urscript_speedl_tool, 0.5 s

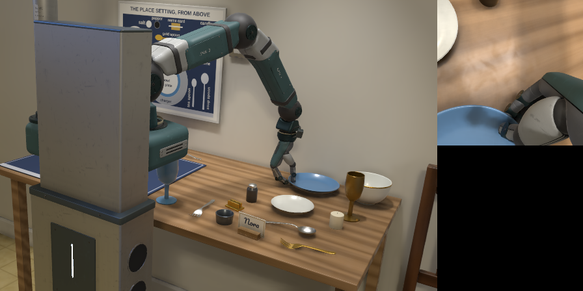R 283 557 1486, 60 80 -6, -80 60 6, 0, tips 16 48 121, 21 59 125, 4 61 124. Base. Camera 583, 2 29 96, 100 -6 0

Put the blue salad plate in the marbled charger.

speedl(in_tool([0.013, -0.088, -0.090, 0.00, 0.01, 0.01]), a=5)
rq_move(255)
set_thumb([0.000, 0.000, 0.000])
set_index([0.000, -0.005, -0.001])
set_middle([0.000, -0.002, 0.000])
set_base([0.000, 0.000, 0.000])
